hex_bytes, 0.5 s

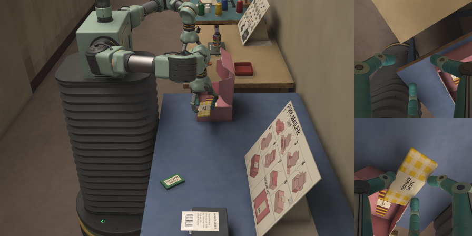R 79 861 1423, 6 100 -1, -99 6 12, 60, tips 0 -43 147, 28 22 146, -28 21 146. L 38 810 1837, 0 100 0, 100 0 -5, 69, tips 0 43 144, 37 -21 144, -37 -21 144. Base. Camera 980, -2 54 84, 100 4 0

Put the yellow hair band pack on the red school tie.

2259847FB8687F17409F68007FD7FD7D07F87F98307F67F0804800801800800800849800800800800800800800800800800800800
